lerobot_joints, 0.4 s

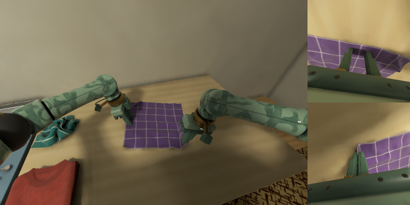R joints 83 42 -84 106 108 -87 84, 484 -127 819, -1 28 -96, -5 96 28, 2. L joints 82 25 -78 68 111 -88 -24, 609 116 796, 1 -31 -95, 100 3 0, 31. Torso joints 241. Base. Head 0 42. Camera 192 0 1281, 74 0 -67, 0 -100 0
{"right_j1.pos": 83.1, "right_j2.pos": 42.3, "right_j3.pos": -83.9, "right_j4.pos": 106.1, "right_j5.pos": 108.3, "right_j6.pos": -86.7, "right_j7.pos": 84.1, "right_grip.pos": 2, "left_j1.pos": 81.9, "left_j2.pos": 25.2, "left_j3.pos": -77.7, "left_j4.pos": 67.9, "left_j5.pos": 111.3, "left_j6.pos": -88.3, "left_j7.pos": -23.6, "left_grip.pos": 28, "t1.pos": 240.8, "forward.pos": 0.0, "left.pos": 0.0, "turn_left.pos": 0.0, "pan.pos": 0.0, "tilt.pos": 42.0}

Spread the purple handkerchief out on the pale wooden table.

{"right_j1.pos": 73.8, "right_j2.pos": 49.0, "right_j3.pos": -77.6, "right_j4.pos": 107.4, "right_j5.pos": 108.3, "right_j6.pos": -73.0, "right_j7.pos": 72.2, "right_grip.pos": 2, "left_j1.pos": 81.5, "left_j2.pos": 24.7, "left_j3.pos": -77.2, "left_j4.pos": 66.6, "left_j5.pos": 112.2, "left_j6.pos": -89.2, "left_j7.pos": -27.3, "left_grip.pos": 28, "t1.pos": 240.6, "forward.pos": 0.3, "left.pos": -0.2, "turn_left.pos": 0.0, "pan.pos": 0.0, "tilt.pos": 42.0}
